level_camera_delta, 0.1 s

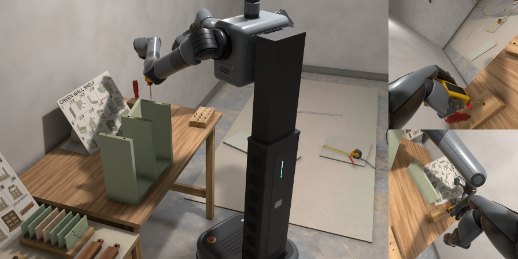R -64 722 2098, -2 97 25, -99 0 -10, 44, tips 16 16 123, 26 77 124, 6 77 124, -15 78 121. L -251 846 2156, -19 98 8, -41 -1 -91, 34, tips 22 -22 123, 26 -73 125, 6 -72 125, -14 -64 120. Base. Camera 1092, -1 48 88, 100 1 0

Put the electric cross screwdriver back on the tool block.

R500500499500500500501t500500500i500500500m500500501r500501500 L501499500500500500485t505445469i497537485m500519493r501508497 B500500500
